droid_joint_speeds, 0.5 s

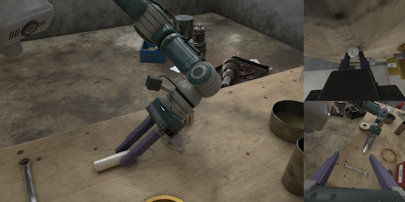R joints 71 38 -55 88 -61 89 -63, 326 -50 243, -27 71 -65, 93 38 3, 80. L joints 28 37 -25 62 97 -85 83, 350 168 18, 0 -80 -60, 100 -1 0, 23. Torso joints 649. Camera 719 71 419, -75 33 -57, 41 91 -1

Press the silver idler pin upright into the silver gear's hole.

[0.00, 0.00, 0.00, 0.00, 0.00, 0.00, 0.00, 0.00, -0.09, 0.10, 0.07, 0.26, 0.03, 0.04, 0.05, 0.99, 0.000]
